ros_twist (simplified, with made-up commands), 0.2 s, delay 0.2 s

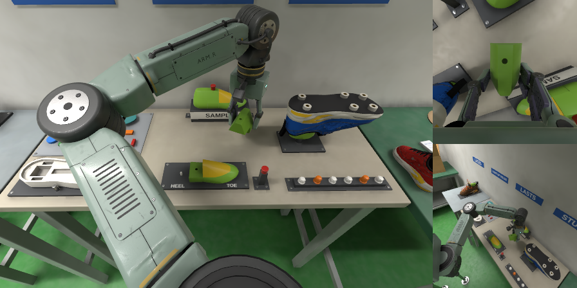R 691 76 84, 0 0 -100, 15 99 0, 56. Base. Head 17 47. Camera 233 23 469, 65 20 -73, 29 -96 0

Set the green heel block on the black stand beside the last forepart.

twist: {linear: {x: -0.069, y: 0.047, z: 0.030}, angular: {x: -0.01, y: 0.02, z: 0.71}}
gripper: {position: 0.046}
cmd_vel: {linear: {x: 0.000, y: 0.000}, angular: {z: 0.00}}
head: {pan: 0.00, tilt: 0.00}
